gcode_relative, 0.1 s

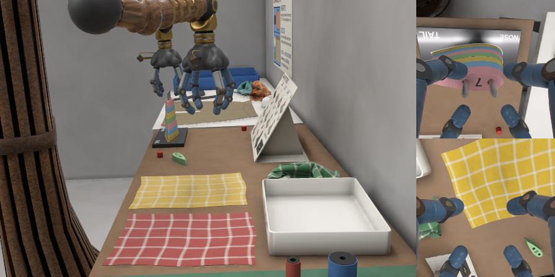R 420 -330 259, 0 0 -100, -17 99 0, 85, tips 0 -52 179, 51 0 179, 0 52 179, -52 0 179. L 464 340 209, 3 7 -100, -47 88 4, 72, tips 0 46 179, 46 0 179, 0 -46 178, -46 0 179. Base. Camera 3 -1629 522, 29 92 -26, 95 -31 -4

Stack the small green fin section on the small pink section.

T1 G91 G1 X0.0 Y0.0 Z0.0 A0.0 B0.0 C0.0 S84.7
T2 G91 G1 X-0.7 Y-4.8 Z11.6 A-0.3 B-0.1 C0.3 S72.3
